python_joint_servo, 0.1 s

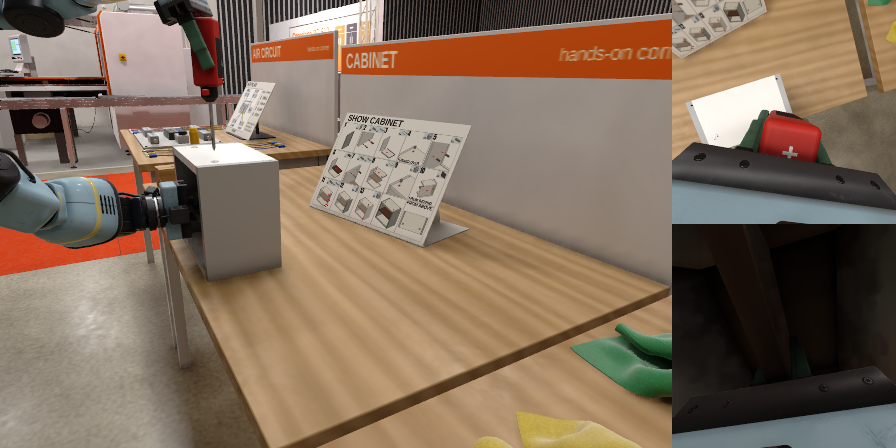R joints 49 3 -83 54 -56 -62 27, 600 -22 871, 100 -2 -1, 1 0 100, 16. L joints 94 -13 -61 47 58 -90 24, 577 -112 1154, 31 -18 -93, -50 -87 0, 42. Torso joints 518. Base. Camera 387 -910 1139, 45 83 -33, 88 -48 1
right.servo_j([0.859, 0.047, -1.453, 0.951, -0.978, -1.083, 0.463])
right.gripper.move(0.016)
left.servo_j([1.648, -0.225, -1.063, 0.824, 1.014, -1.571, 0.416])
left.gripper.move(0.042)
torso.move(0.518)
base.move(0.000, 0.000, 0.000)

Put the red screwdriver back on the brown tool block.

right.servo_j([0.855, 0.045, -1.459, 0.941, -0.998, -1.086, 0.489])
right.gripper.move(0.000)
left.servo_j([1.646, -0.226, -1.062, 0.821, 1.015, -1.571, 0.415])
left.gripper.move(0.032)
